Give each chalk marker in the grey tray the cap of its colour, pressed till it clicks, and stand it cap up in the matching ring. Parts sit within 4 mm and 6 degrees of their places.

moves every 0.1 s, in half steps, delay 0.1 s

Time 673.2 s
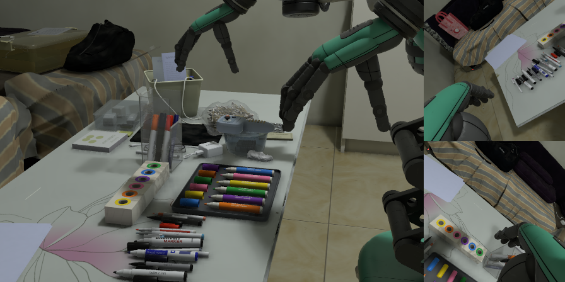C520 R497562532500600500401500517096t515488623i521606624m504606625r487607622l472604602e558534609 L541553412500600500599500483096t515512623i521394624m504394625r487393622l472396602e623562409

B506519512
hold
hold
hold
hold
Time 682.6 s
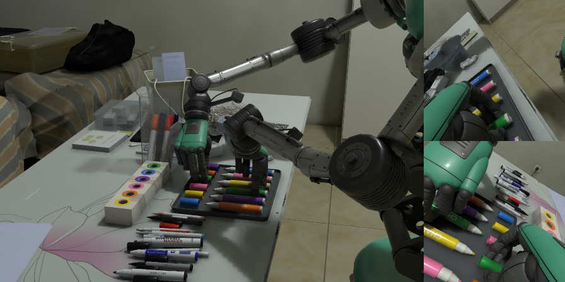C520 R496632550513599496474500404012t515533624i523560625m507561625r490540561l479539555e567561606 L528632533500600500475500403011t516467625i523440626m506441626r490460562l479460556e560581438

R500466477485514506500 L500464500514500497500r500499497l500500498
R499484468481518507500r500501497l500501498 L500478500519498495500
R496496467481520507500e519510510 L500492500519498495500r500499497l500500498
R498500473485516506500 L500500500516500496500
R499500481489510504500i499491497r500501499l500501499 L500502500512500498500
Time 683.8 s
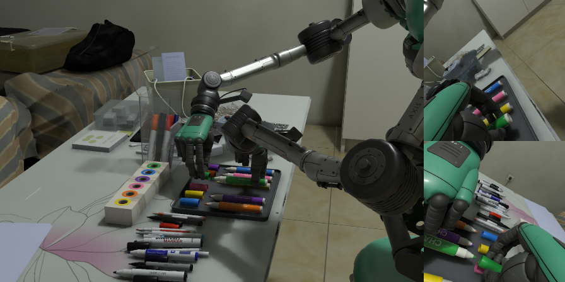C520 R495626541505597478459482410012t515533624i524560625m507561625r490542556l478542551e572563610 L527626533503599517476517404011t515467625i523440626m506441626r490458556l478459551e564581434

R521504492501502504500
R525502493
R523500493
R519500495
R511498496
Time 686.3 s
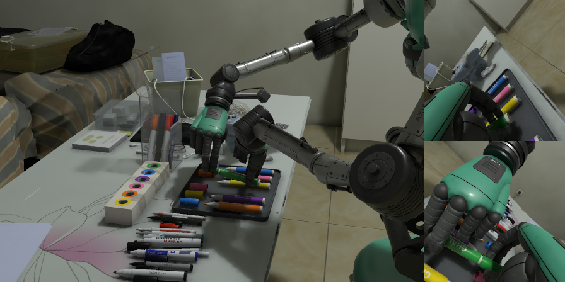C520 R500620539482597486481483403012t515533624i524560625m507561625r490542556l478542551e577561616 L523626535480595523472517405011t515467625i523440626m506441626r490458556l478459551e566581431

R494470502507500536500 L484500504506500534500
R496472501508500533500 L486500503509502535500
R500476500508500533500 L486500503509502535500
R503478501508500533500 L486502503509500535500
R504480500507500536500 L486504503507500536500
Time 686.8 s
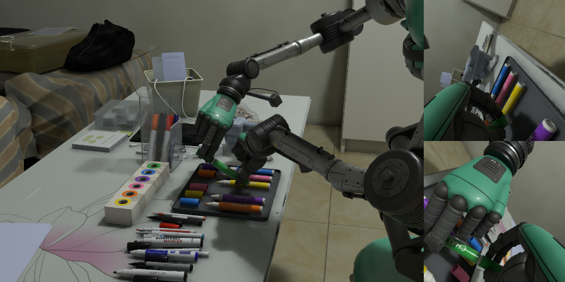C520 R498613539454588492486484402012t515533624i524560625m507561625r490542556l478542551e582558622 L518625536452583529467514407011t515467625i523440626m506441626r490458556l478459551e571582427

R506484500507500536500 L490508502507500536500
R510488498509500535500 L490510502509500535500
R513492495509500535500 L493514503509500535500
R516496496506502534500 L494518502506500534500
R516500498506502532500 L496518501506500532500
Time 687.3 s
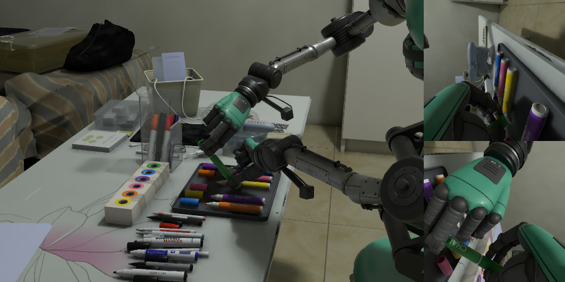C520 R499609539429570498491487401012t515533624i524560625m507561625r490542556l478542551e590561624 L515627537429562535463510407011t515467625i523440626m506440626r490458556l478459551e577584426

R514502497507500530500 L497516499506500528500
R511504496506500521500 L498512501506500521500
R508502499505500513500 L498508501503500514500
R503500501503500507500
L500500500501500502500
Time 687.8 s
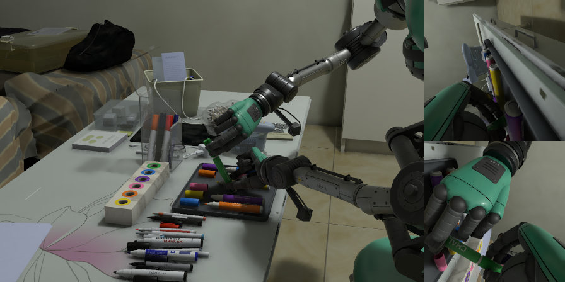C520 R502609539417556501492490401012t515533624i524560625m507561625r490542556l478542551e600569622 L514630537419546537462507408011t515467625i523440626m506440626r490458556l478459551e581586426

Rt501515495m499491496r500501500
hold
hold
Re493490505
Re485482510 Lt500480493i498510496r500499500l500499499
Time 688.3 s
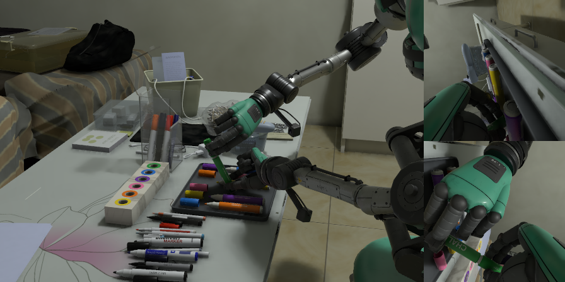C520 R502609539416555501492490401012t515533624i524560625m506560625r490543556l478542551e601569622 L514630537419545537462507408011t515467625i523440626m506440626r490458556l478459551e581586426

Re481476511
R502502499501500502500e486484509 Lt500487496i499507498m500506498
R504502499500500506500e503500501 Lt501497500i500501500m500502500r500501500l500501501
R506506498502500510500e515514494 L506498498t501501500i500499500m500499500r500501500
L519488489499500498500t500501500i500498500m500499500
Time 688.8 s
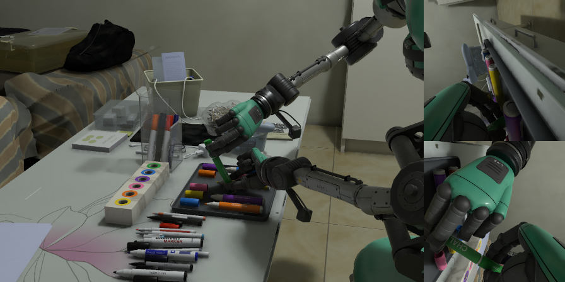C520 R502610539415553501493490401012t515533624i524560625m506560625r490543556l478542551e598566624 L514630537419545537462507408013t515468625i523440626m506440626r490458556l478459551e581586426

L527482469496500495500t500501500i500498500m500498500
L511480438491500486500t500502499i500497500m500497499
R502500499501502502500 L489484414485500478500t500505499i500494500m500494499r500501502l501500502
R507500495504506505500 L473482404481498473500i500496499m500495499l501501504
R512498493507510508500 L466478410478498470500t500503500i500497500m500497500r500501506l501501503
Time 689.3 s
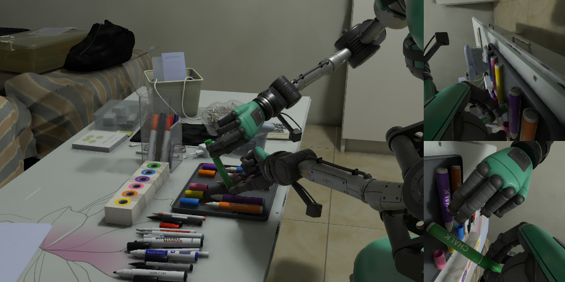C520 R502610539413550503492491401012t515533624i524560625m506560625r490543556l478542551e600568623 L516626523425557533462504407022t515472624i523435626m506435625r490459557l478459552e582580416

R518494491511518513500 L462464433477500468500r500501504l501501505
R522496490513522517500 L459448458479500467500t500499500
R524496489512526521500 L456436478479500467500t500499500r500500502l500501504
R524498489512528521500 L452430490477498468500r500500502l500500502
R524498489512528521500 L452428497477500468500
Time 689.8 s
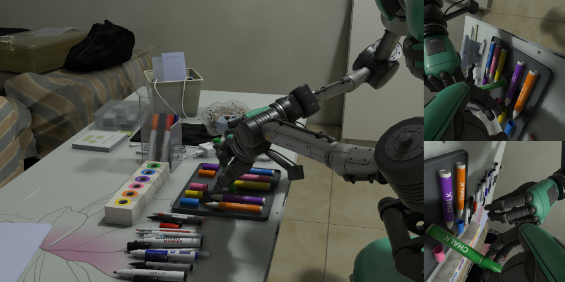C520 R506609537410539520478498403012t515533624i524560625m506560625r490543556l478542551e611580613 L507618510442579521463497407025t515473624i523433626m506433625r490460562l479461558e567565408

R524498489512528521500 L454428498479500467500r500500502
R524500489510530522500e576542401 L454428498479500467500r500500502
R524502489508528522500 L462434508477498468500
R520502490508524521500 L484444532477500468500
R516500492506520517500 L508458557478500470500
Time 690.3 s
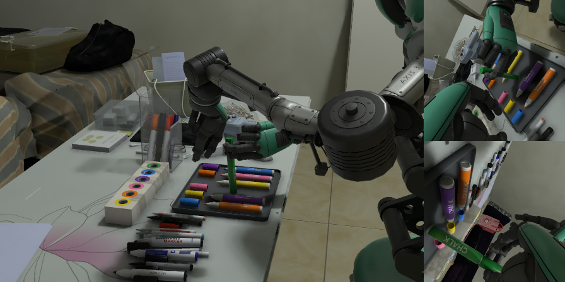C520 R513608536413520545454500411012t515533624i524560625m506560625r490543556l478542551e629591590 L496601509467594503461489408024t515473625i523433626m506433625r491460565l479461559e550560420

R512500493504514511500 L531476578480500475500
R507498495503508507500 L546492588484500480500
L549500584487500483500
L541500570491500486500
L529500549495500491500
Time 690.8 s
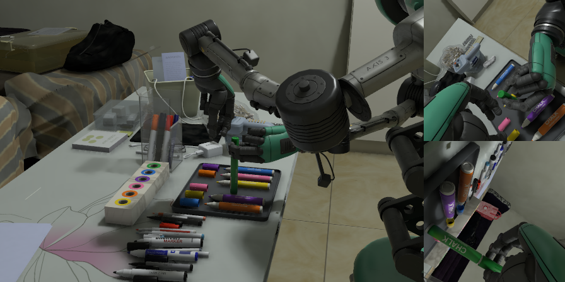C520 R515608535417511555444498417012t515533624i524560625m506560625r490543556l478542551e633593582 L506596529489598487458483411024t515473625i523433626m506433625r491460565l479461559e538557442

L517498528498500494500
L507500512
L501500504500500500500
L500500500
hold
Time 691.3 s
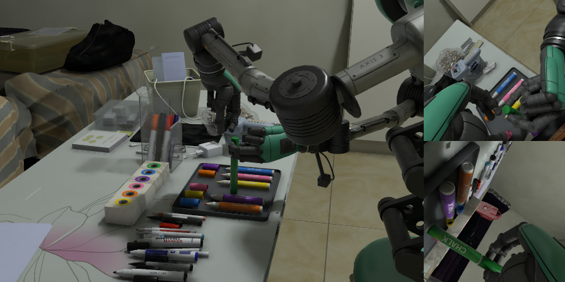C520 R515608535417511555445499417012t515533624i524560625m506560625r490543556l478542551e633593582 L509596534492598485457483411024t515473625i523433626m506433625r491460565l479461559e537557449

R502500499 L504500499
R500502500 L511504494
R500504500 L516508492
L511512494
R500502500 L503516497
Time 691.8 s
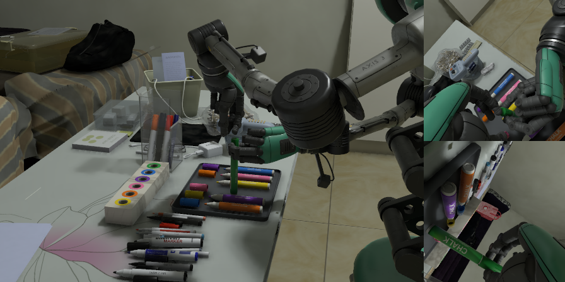C520 R515609535417510555445498417012t515533624i524560625m506560625r490543556l478542551e633593582 L511597533492598485457483411024t515473625i523433626m506433625r491460565l479461559e538558447

L500518500
R499502503 L500518500
R499502503 L500516500
R499504503 L499520498i501499500
Ri499492498 L499524496i501497501
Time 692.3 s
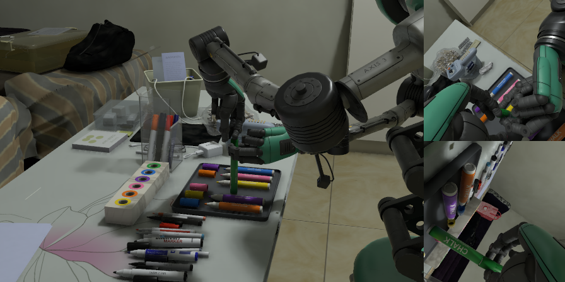C520 R515609535417510555445498417012t514534624i524560625m506561625r490543556l478542551e633592583 L511600533492599486457483411023t515473625i523436624m506433625r491460565l479461559e539560447

R497502503 L499524496
L498522494i501494503
Li501491503
Li502489504
Li502488504
Rt502512496m500491496 L497516493i502486504
Rt502511497i499492497 L498498494i502485504
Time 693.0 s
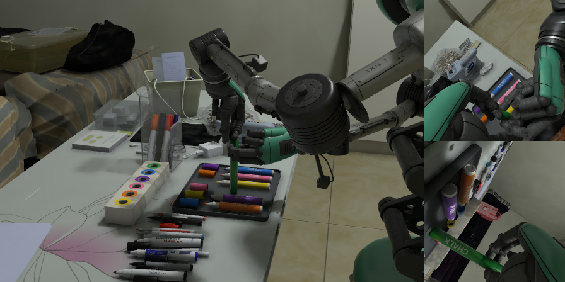C520 R515609534417510555445498417012t514534624i524561626m506562625r490543556l478542551e632593582 L511600534492599486457484411021t515473625i523440624m506433625r491460565l479461559e539560447

Rt501510497 L494478489i502485503
Ri499494498m499493497 L488462474i502487502
R501494502i499495499 L479454455i501498500
R500476500t502511497m499495498 L468464431i499507499
R491456503 L460478415500494500500i499509498
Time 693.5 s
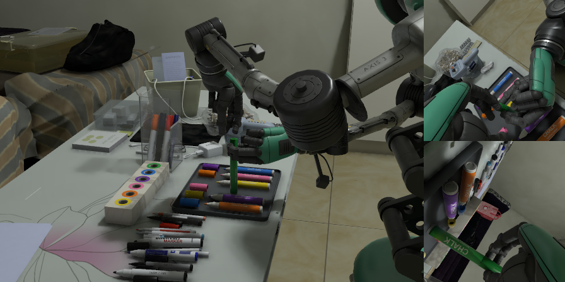C520 R515609535417511555445498417012t515532624i524560626m506560624r490543556l478542551e633593583 L509594528492599485457483411029t515473625i525424627m506433625r491460565l479461559e538558444

R467448510 L468494414504484499500
R442452522 L480510424506474500500e529500429
R419466528t500511497 L494522445506468500500
R404480534 L502526461508464499500
R398488536t500510497m500495498 L507528467508462499500
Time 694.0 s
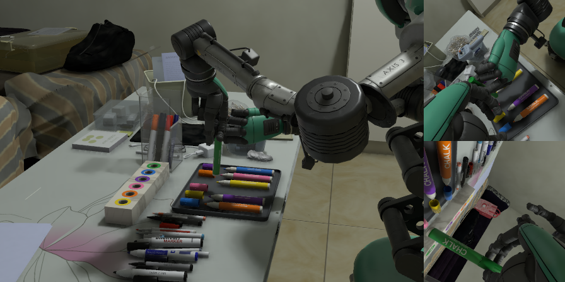C520 R504598539417510555444498417012t515532624i524560626m506560624r490543556l478542551e625594582 L502593509494599487472486405024t515473625i524433625m506433625r491460565l479461559e544557427

R397490538 L507528467508462499500
R398494542 L507528467508464499500
R403498545 L507528467508464499500
R416504544 L507528467508464499500
R434508540 L508526469508466499500
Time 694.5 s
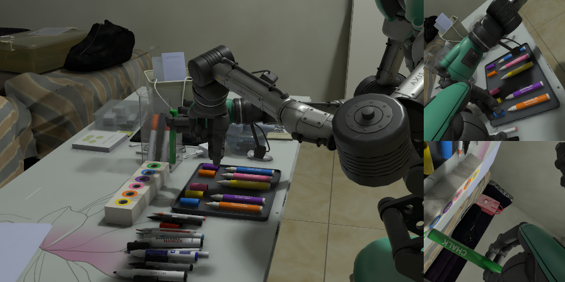C520 R478596549417510555444498417012t515532624i524560626m506560625r490543556l478542551e604593584 L504600501498600494505494400024t515473625i524433625m506433625r491460565l479461559e554560415

R455510529 L507524472506470500500
R475506518 L506520476506474500500
R490504508 L504514483504482500500
L503508490503490501500
hold
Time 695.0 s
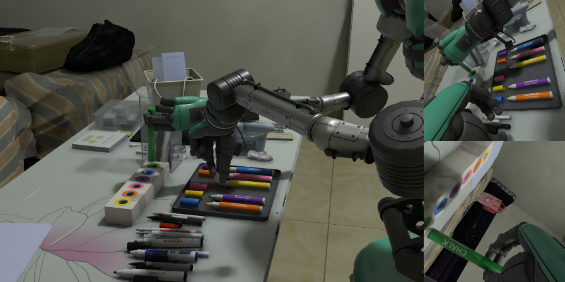C520 R467598556417510555445498417012t515532624i524560626m506560625r490543556l478542551e597591585 L506606495500600500529500404024t515473625i524433625m506433625r491460565l479461559e564559406

L502500499500498500500
hold
hold
R501500497499498496500 L500500500
R503502497497498493500
